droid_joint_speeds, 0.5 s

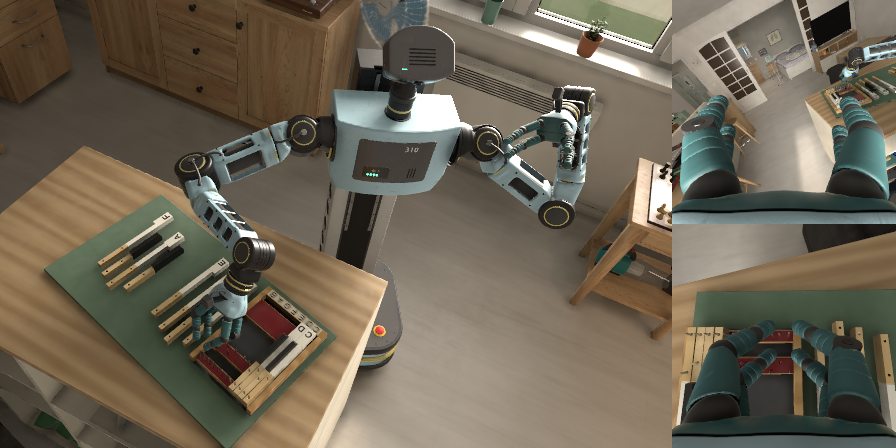R joints 51 70 -46 109 -137 90 -17, 538 -444 100, 45 -43 -78, -70 -72 -1, 16, tips 19 -16 131, 19 16 131, -19 16 131, -19 -17 131. L joints 43 49 50 140 -69 97 -92, 279 257 440, 74 -67 -8, -63 -65 -42, 112, tips 19 66 131, 19 -66 131, -19 -66 131, -19 66 131. Torso joints 657. Base. Camera 1109 -341 1184, -63 14 -76, 8 99 12

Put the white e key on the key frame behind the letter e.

[-0.16, 0.73, -0.01, -0.06, 0.86, -0.45, -0.35, 0.85, 0.000, 0.000, 0.000, 0.000, 0.000, 0.000, 0.000, 0.000, 0.000, 0.000, 0.000, 0.000, 0.00, 0.00, -0.01, 0.00, -0.01, 0.00, 0.00, 0.00, 0.000, 0.000, 0.000, 0.000, 0.000, 0.000, 0.000, 0.000, 0.000, 0.000, 0.000, 0.000, 0.000, 0.000, 0.000, 0.000]
